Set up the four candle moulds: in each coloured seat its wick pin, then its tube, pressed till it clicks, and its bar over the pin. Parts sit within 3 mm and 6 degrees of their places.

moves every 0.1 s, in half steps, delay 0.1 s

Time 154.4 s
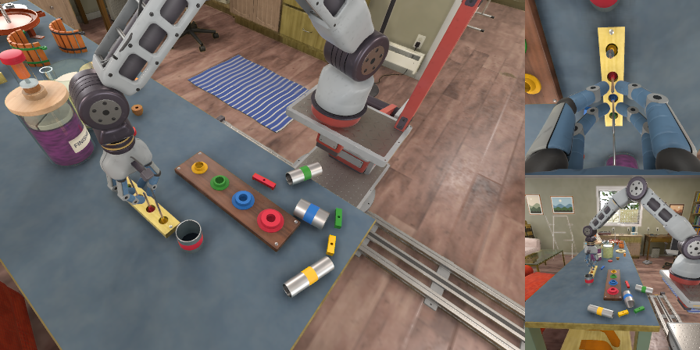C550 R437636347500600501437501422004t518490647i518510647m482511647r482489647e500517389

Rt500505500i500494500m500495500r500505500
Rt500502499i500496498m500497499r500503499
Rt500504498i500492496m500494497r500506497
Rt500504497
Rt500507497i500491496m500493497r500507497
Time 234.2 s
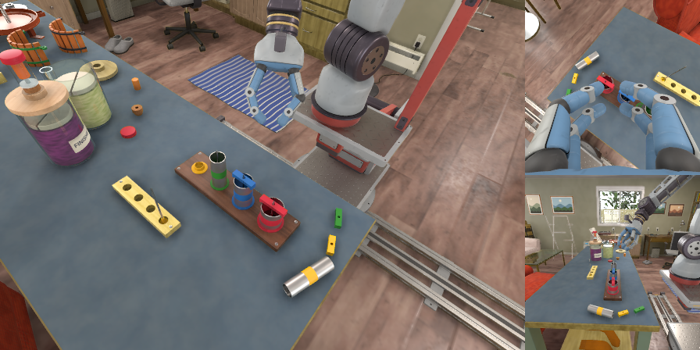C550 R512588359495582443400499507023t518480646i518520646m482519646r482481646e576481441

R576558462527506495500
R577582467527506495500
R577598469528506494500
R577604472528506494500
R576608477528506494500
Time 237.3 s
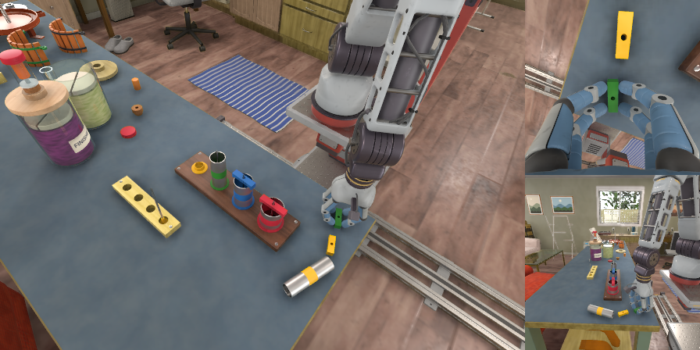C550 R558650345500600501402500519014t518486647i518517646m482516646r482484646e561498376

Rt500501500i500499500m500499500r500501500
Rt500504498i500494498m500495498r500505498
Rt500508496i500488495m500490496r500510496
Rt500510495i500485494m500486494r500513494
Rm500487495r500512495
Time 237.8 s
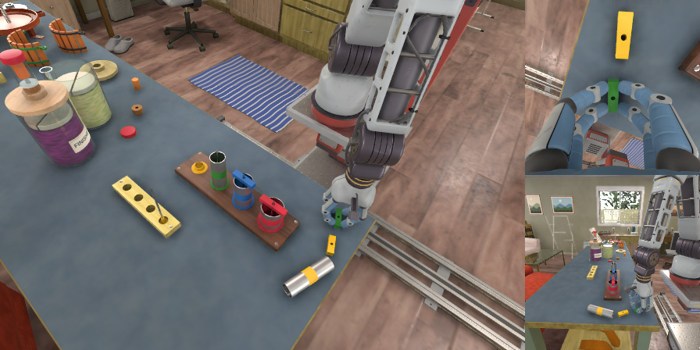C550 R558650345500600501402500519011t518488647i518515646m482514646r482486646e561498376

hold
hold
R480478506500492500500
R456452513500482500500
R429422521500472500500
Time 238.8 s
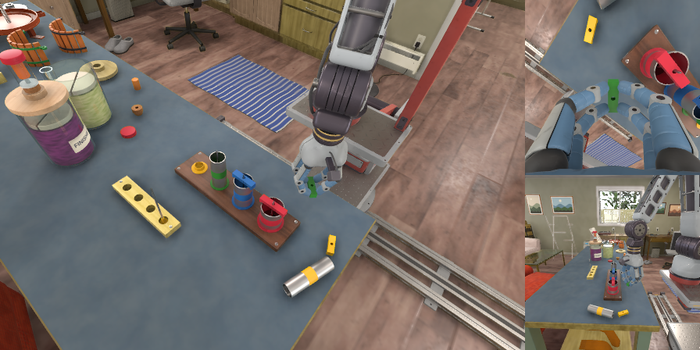C550 R532621352501600500402501482011t518488646i518515646m482514646r482487646e555484408

R401442529501460501500
R403466528501460501500
R401486527501460501500
R403496528501460501500
R403500528501458501500
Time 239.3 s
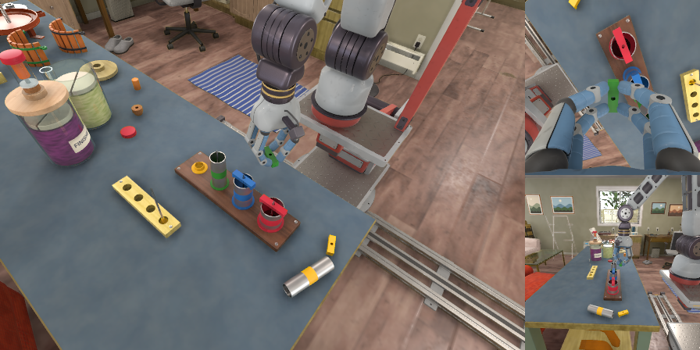C550 R509610359501600500413501451011t518488646i518515646m482514646r482487646e551484414

R404502526500460500500
R413506524499464501500
R425512522500468503500
R448514516501478501500
R468514510501486501500
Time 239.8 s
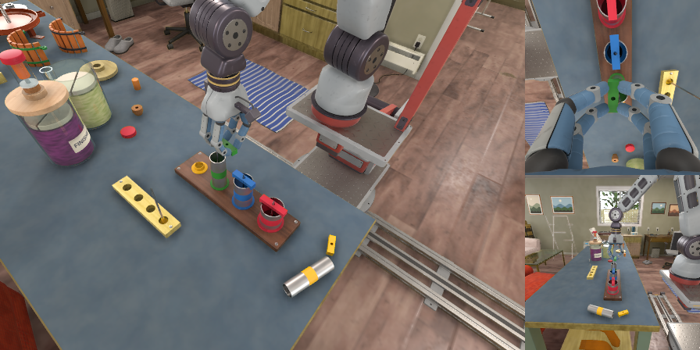C550 R485611366501600500434501425011t518488646i518515646m482514646r482487646e539487411

R484508504
hold
hold
hold
hold
hold
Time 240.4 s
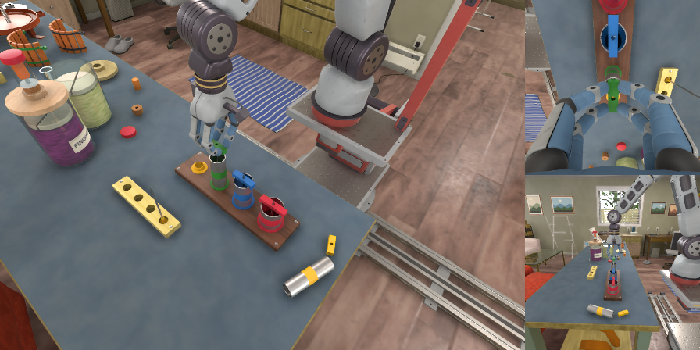C550 R481613367500600501439501421011t518488646i518515646m482514646r482487646e536488410

R501504499
R501508499501498501500
R500512500
R500512500501498501500
R500510500
R500510500
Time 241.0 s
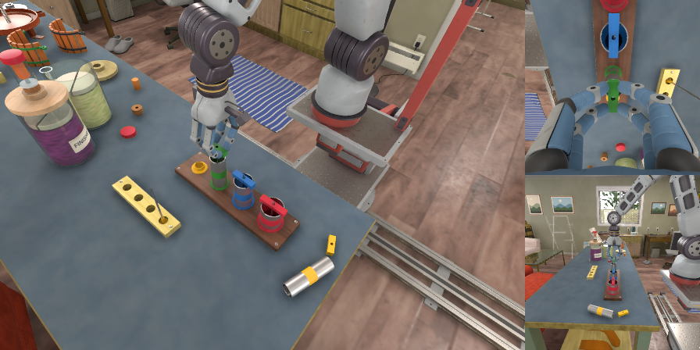C550 R481616367499600502440501420011t518488646i518515646m482514646r482487646e535488409

R500510500
R500512500
R500510500
R500510500
R500510500
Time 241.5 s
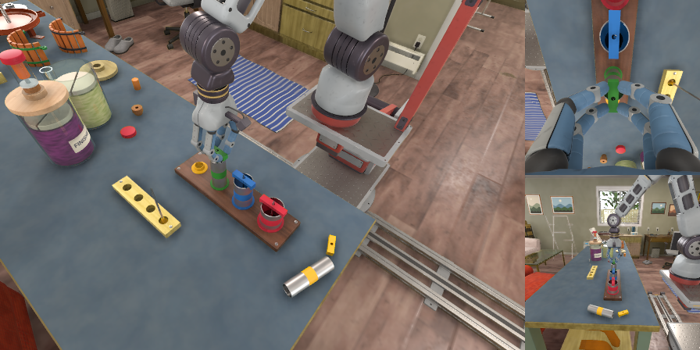C550 R481618367499600502440501420011t518488646i518515646m482514646r482487646e534489408

R500512500
R500510500
R500510500
hold
hold
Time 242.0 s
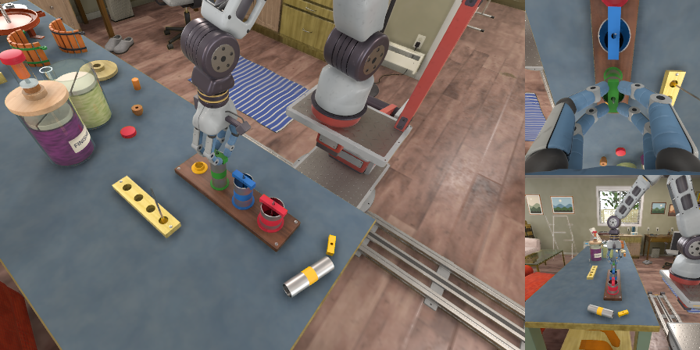C550 R481621367499600502440501420011t518488646i518515646m482514646r482487646e532490407

hold
Rt500504498i500493497m500493497r500505498
Rt500501500i500499500m500499500r500501500
Rt500499500i500501500m500501500r500499500
hold
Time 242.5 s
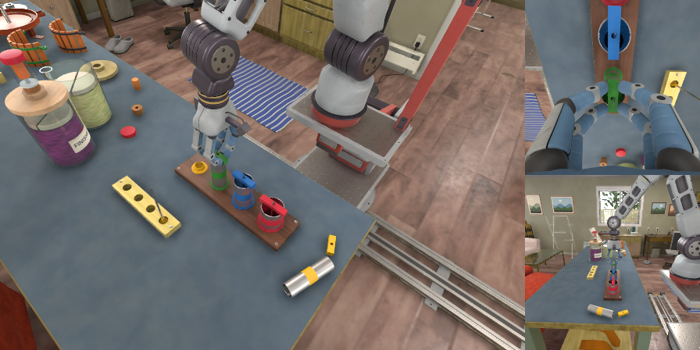C550 R481621367499600502440501420013t518487647i518516646m482515646r482485646e532490407

Rt500499500i500501500m500501500r500499500
Ri500501500m500501500
Rt500496500i500504500m500504500r500496500
Rt500497500i500503500m500503500r500497500
Rt500496500
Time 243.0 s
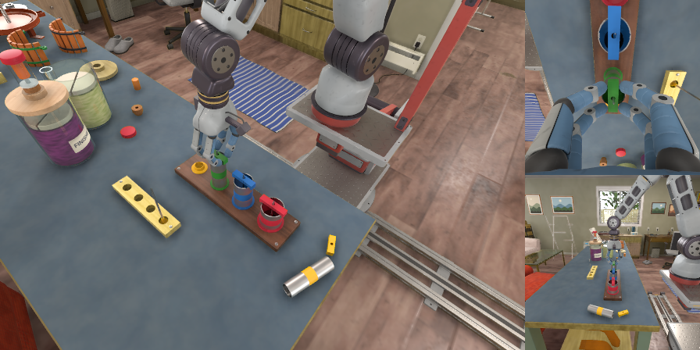C550 R481621367499600502440501420020t518483647i518519647m482518647r482482646e532490407

Ri500499500
Ri500499500
hold
Rr500499500
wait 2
R500482500
R499460499500502500500
R491436494500508500500
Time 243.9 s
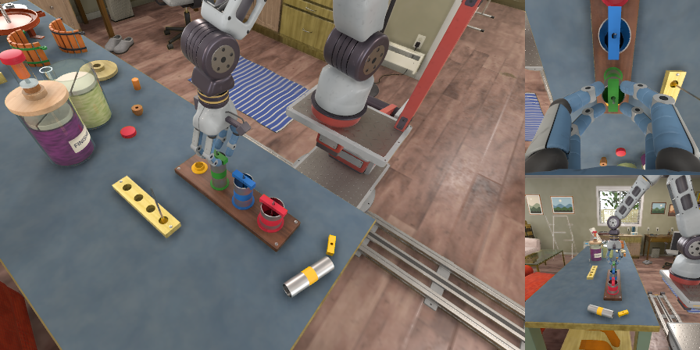C550 R481620367500600502440501420022t518481647i518519647m482519647r482481646e533490407

R481424485500514500500t500502500i500498500m500498500r500501500
R463428469500528500500t500504500i500496500m500496500r500504500
R444448454499542499500t500507497i500491497m500491497r500509497
R427480443499554499500t500501500i500499500m500499500r500501500
R420506436500560500500t501500500i500500501m500500501r500499500
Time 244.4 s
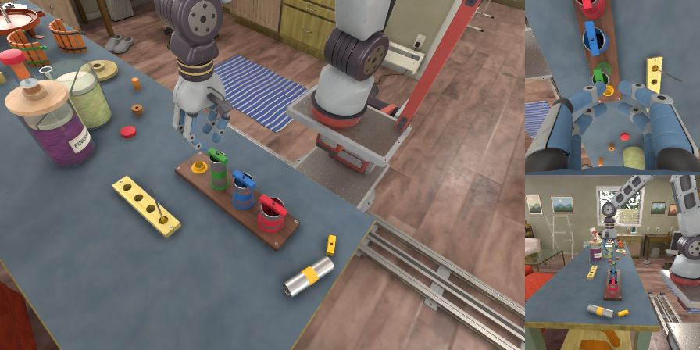C550 R472603359500600501422501437011t518486645i518513645m482513645r482486645e532490407

R416534432500562500500t500506498i500492497m500492497r500508497
R419548434497562500500t500500501i500500501m500501501r500499501
R433548446497552500500t500498501i500502501m500502501r500499502
R451538461499536501500i500505502m500505502
R476522479499520501500
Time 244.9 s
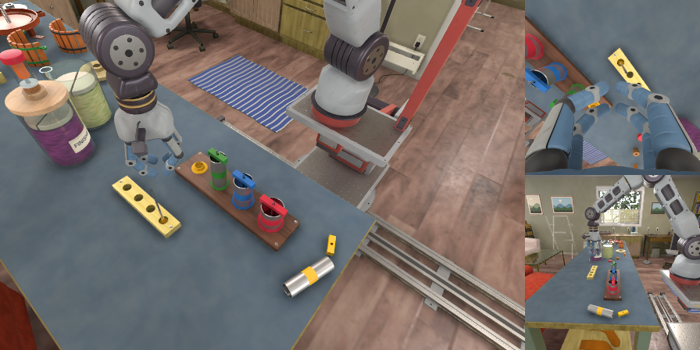C550 R453611344501600501402502481010t519487646i518513646m482513646r482486646e517502395

R493508493
hold
hold
R500510500
R500524500
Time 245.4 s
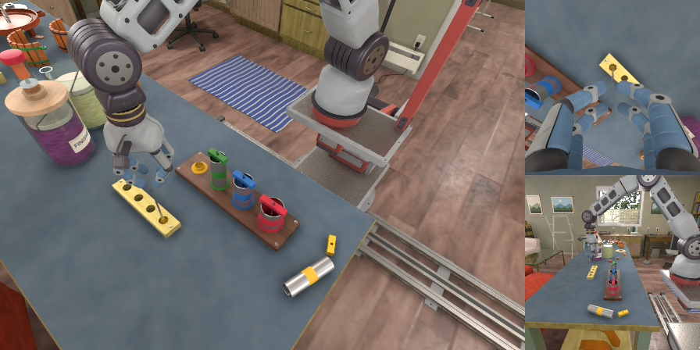C550 R450614341501600500400501490014t519485647i518515647m482515647r482485647e514505392

R500540500
R500550500
R500556500
R500554500
R500546500
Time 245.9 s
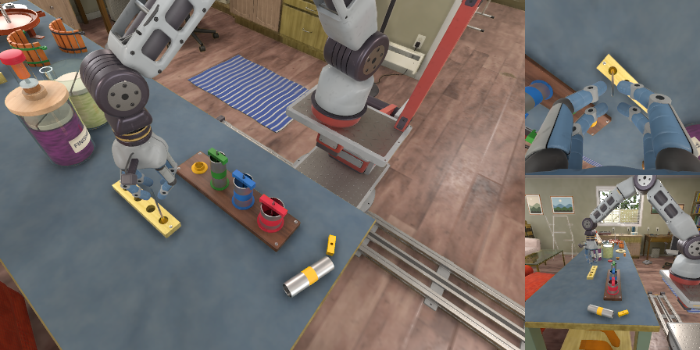C550 R450625341501600500400501490014t519485647i518515647m482515647r482485647e511508390

R500536500
R500524500
R500516500
R500506500
hold
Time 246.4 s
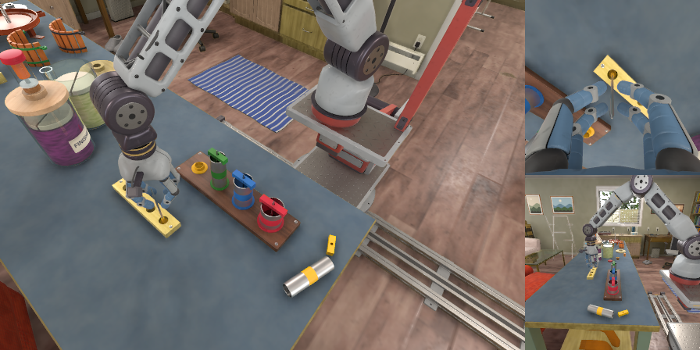C550 R450633341501600500401501490014t519485647i518515647m482515647r482485647e508512387

Rt500502500i500498500m500498500r500503500
Rt500505500i500495500m500495500r500506500
Rt500505500i500495500m500495500r500506500
Rt500505500i500495500m500495500r500507499
Rt500505500i500494500m500495500r500507499
Rt500505500i500494500m500495500
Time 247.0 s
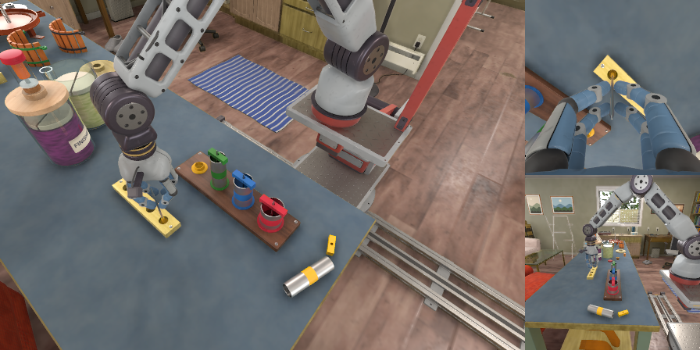C550 R450633341501600500401501490003t519491647i518510647m482510647r482492647e508512387

Rt500501499i500497499m500498499r500502499
Rt500504497i500492496m500493496r500506497
R500500500501500501500
Rt500506498m500493497r500507497
hold
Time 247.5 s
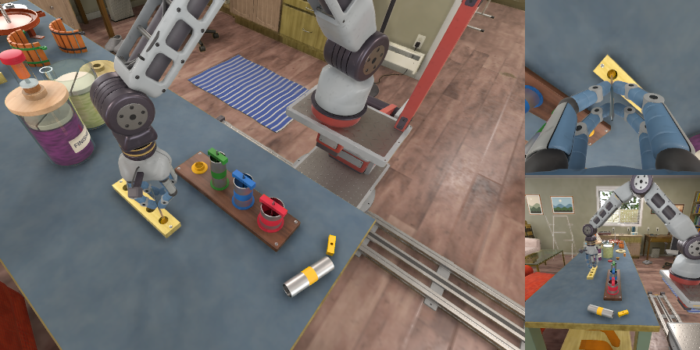C550 R450633341500600501401500490000t519492646i518507647m482507646r482495646e508512387

hold
R500486500
R501470501
R504456507
R504452516
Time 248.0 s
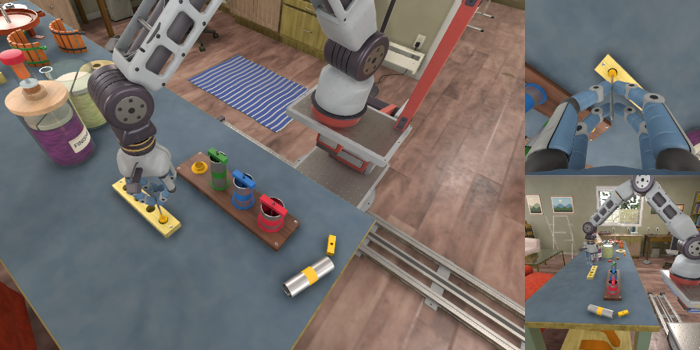C550 R450629341500600501401500490000t519492647i518508647m482507646r482495646e509510388

R510458530
R516472544
R523486562
R528496577
R532500590
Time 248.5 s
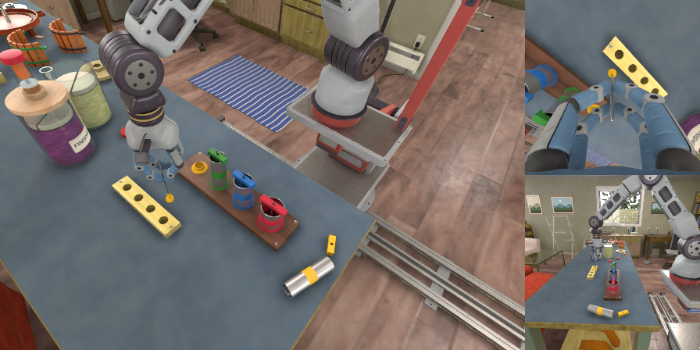C550 R455621355500600501401500490000t519492647i518508647m482507646r482495646e516501398

R534500594
R534500592
R529502585
R525506569
R520510554
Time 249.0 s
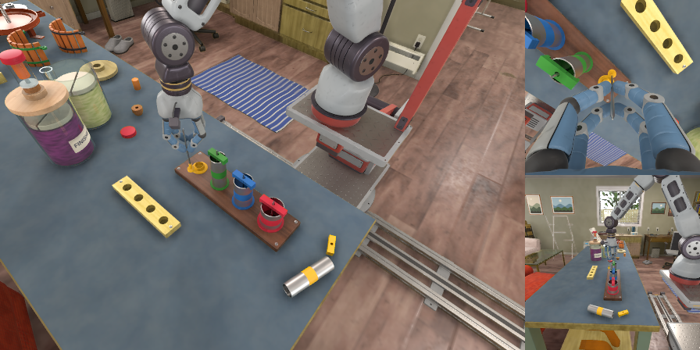C550 R462621376500600500400500490000t519492647i518508647m482507646r482495646e522494409

R513512535
R507512524
R503510511
R500504503
hold
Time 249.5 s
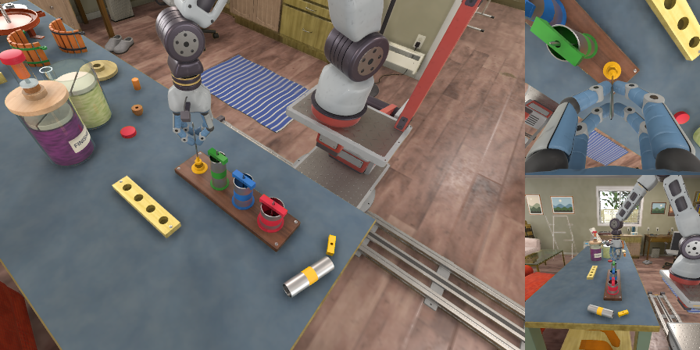C550 R465624384500600501401500490000t519492647i518508647m482507646r482495646e523492412

hold
R500502500
R500504500
R501506499499498499500
R501506499
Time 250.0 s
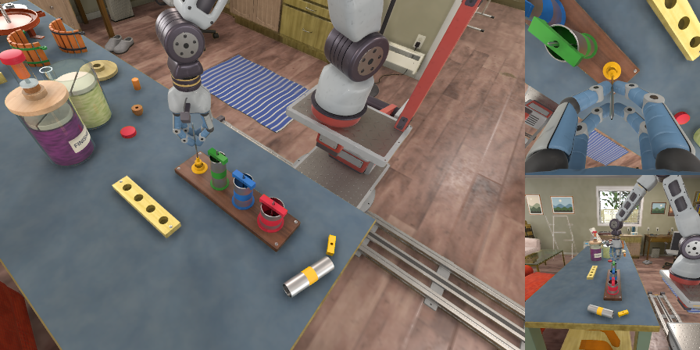C550 R465625383500600501401500490000t519492647i518508647m482507646r482495646e523493412

R500508500
R500510500
R500512500
R500510500
R500508500
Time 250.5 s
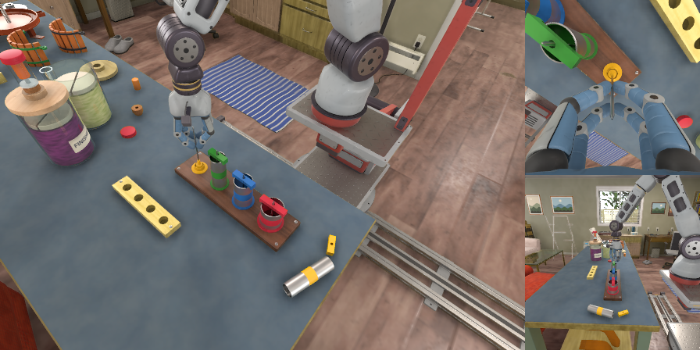C550 R465627383501600500401501489000t519492647i518508647m482507646r482495646e521494411

R500506500
hold
hold
hold
Rt500503499i500496499m500497499r500503499
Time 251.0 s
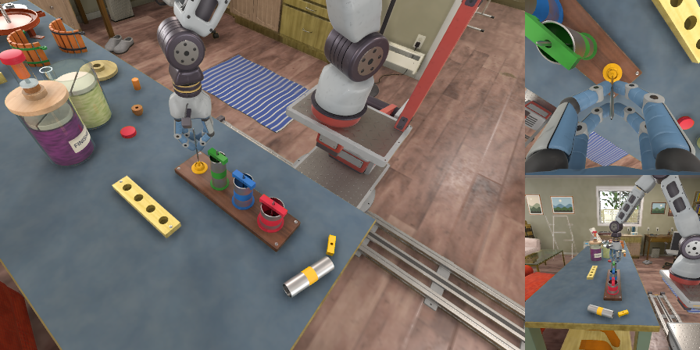C550 R465628383501600500401501489000t519492647i518508647m482507646r482495646e520494411

Rt500501500i500499500m500499500r500501500
Rt500499500i500501500m500501500r500499500
hold
Rt500499499i500501499m500501499r500499499
Rt500499500m500501500r500499500
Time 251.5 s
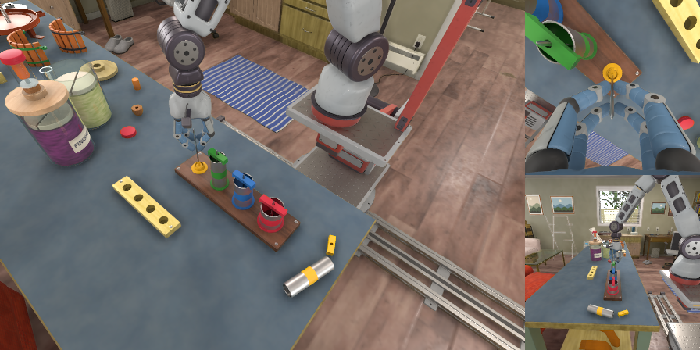C550 R465628383501600500401501489003t519491647i518510647m482508646r482493646e520494411

Rt500495500i500505500m500505500r500495500
Rr500494500
Rr500494500
Ri500501500
hold
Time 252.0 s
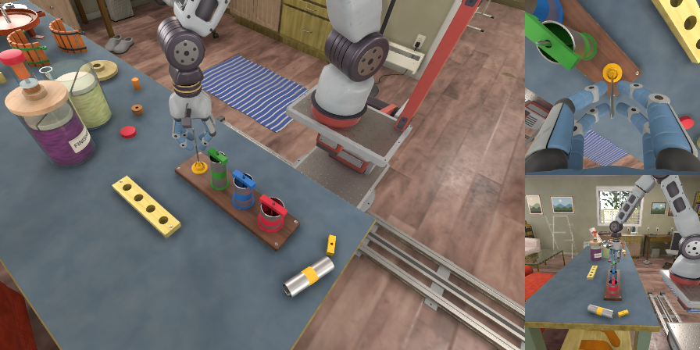C550 R465628383501600500401501489012t519486647i518514647m482513646r482487646e520494411

hold
R500482500
R500460500
R500432500
R500420500
R500422500
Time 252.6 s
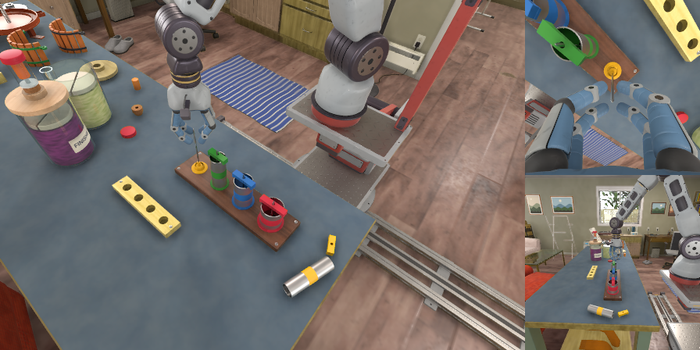C550 R465620383501600500401501489012t519486647i518514647m482513646r482486646e525491413

R503440497500502500500t500499500i500501500m500502501r500498501
R515464481503508500500t500495500i500505500m500506501r500495501
R534484463504516499500t500492500i500508500m500509500r500491500
R554496439506524500500t500490500i500511500m500511500r500489500
R568498421507530501500t500489500i500512500m500511500r500488500
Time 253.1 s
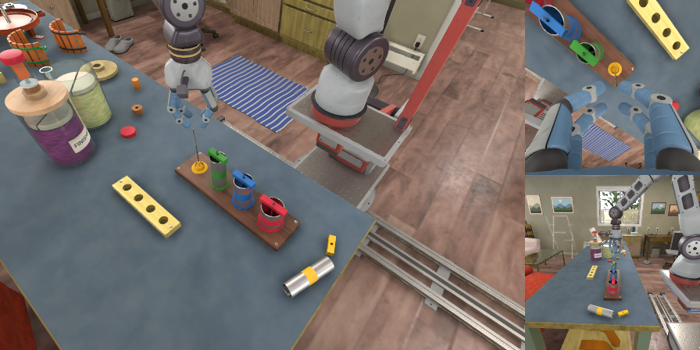C550 R470607378501600502400501497024t519480647i518519647m482520647r482480647e535487415

R577502413508534500500t500491500i500510500m500510500r500490500
R577500413508536497500
R577500413507536496500
R577502413507536496500
R577500413506536497500
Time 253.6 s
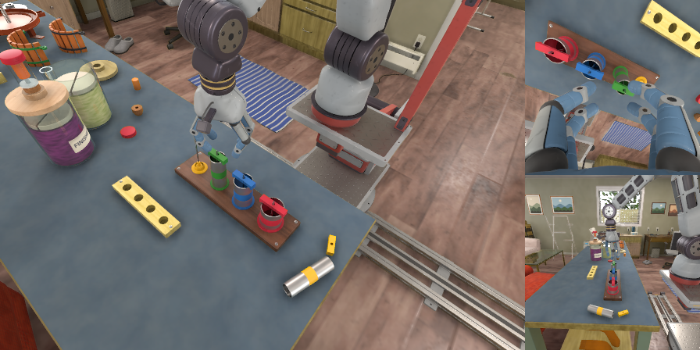C550 R488607358503600509403500525045t519469647i518531647m482531647r482469647e540488406

R577500413507534496500
R577500413507534496500
R575504411507536496500
R575516414506536494500
R575536414506536494500
